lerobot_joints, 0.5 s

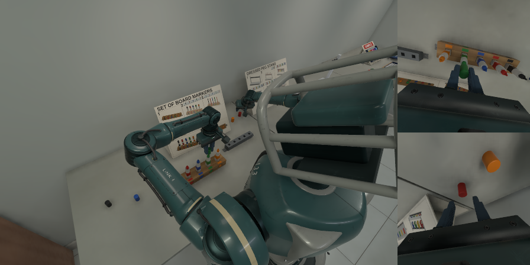R joints 82 47 -103 62 -114 50 58, 647 -442 57, 46 -25 -85, 49 87 0, 42. L joints 101 16 -101 100 99 -80 -96, 406 2 160, -1 0 -100, -2 100 0, 20. Torso joints 389. Base. Camera -17 331 811, 59 -38 -71, -54 -84 0
{"right_j1.pos": 82.5, "right_j2.pos": 47.3, "right_j3.pos": -103.4, "right_j4.pos": 62.4, "right_j5.pos": -113.9, "right_j6.pos": 50.4, "right_j7.pos": 58.5, "right_grip.pos": 38, "left_j1.pos": 100.7, "left_j2.pos": 15.5, "left_j3.pos": -101.4, "left_j4.pos": 99.9, "left_j5.pos": 99.2, "left_j6.pos": -80.0, "left_j7.pos": -96.4, "left_grip.pos": 18, "t1.pos": 389.3, "forward.pos": 0.0, "left.pos": 0.0, "turn_left.pos": 0.0}

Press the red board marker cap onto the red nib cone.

{"right_j1.pos": 79.3, "right_j2.pos": 45.7, "right_j3.pos": -103.7, "right_j4.pos": 60.0, "right_j5.pos": -115.5, "right_j6.pos": 47.2, "right_j7.pos": 59.6, "right_grip.pos": 13, "left_j1.pos": 98.4, "left_j2.pos": 15.3, "left_j3.pos": -102.9, "left_j4.pos": 99.8, "left_j5.pos": 96.7, "left_j6.pos": -78.2, "left_j7.pos": -96.0, "left_grip.pos": 13, "t1.pos": 389.3, "forward.pos": -0.1, "left.pos": 0.0, "turn_left.pos": 0.0}
